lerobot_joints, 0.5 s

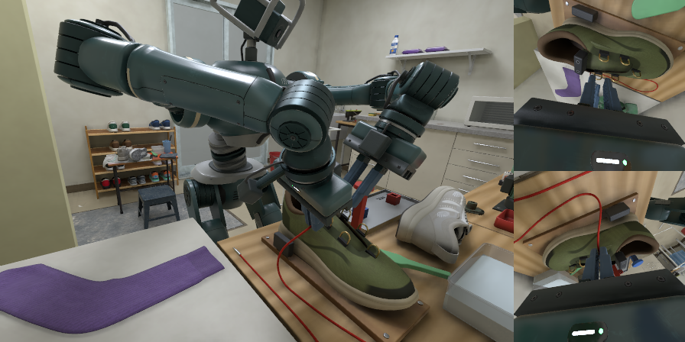R joints 103 43 -111 84 -48 73 125, 484 -158 926, -21 47 -85, -97 1 24, 5. L joints 95 3 -92 59 -60 80 147, 496 -89 960, -23 -38 -89, 97 -1 -25, 16. Torso joints 337. Base. Camera 722 -453 1129, -77 55 -31, 57 82 5
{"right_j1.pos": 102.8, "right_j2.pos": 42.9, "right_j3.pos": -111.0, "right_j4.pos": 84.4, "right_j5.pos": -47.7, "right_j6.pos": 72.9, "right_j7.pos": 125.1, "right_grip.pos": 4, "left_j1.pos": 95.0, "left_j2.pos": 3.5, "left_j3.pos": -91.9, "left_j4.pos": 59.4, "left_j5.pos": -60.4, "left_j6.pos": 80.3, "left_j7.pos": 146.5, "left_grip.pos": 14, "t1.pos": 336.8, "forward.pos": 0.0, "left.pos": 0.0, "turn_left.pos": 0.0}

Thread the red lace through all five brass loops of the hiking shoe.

{"right_j1.pos": 101.1, "right_j2.pos": 43.3, "right_j3.pos": -111.6, "right_j4.pos": 85.7, "right_j5.pos": -48.8, "right_j6.pos": 70.6, "right_j7.pos": 124.8, "right_grip.pos": 0, "left_j1.pos": 94.0, "left_j2.pos": 3.1, "left_j3.pos": -92.5, "left_j4.pos": 59.8, "left_j5.pos": -61.0, "left_j6.pos": 78.9, "left_j7.pos": 146.7, "left_grip.pos": 14, "t1.pos": 336.8, "forward.pos": -0.1, "left.pos": 0.0, "turn_left.pos": 0.0}
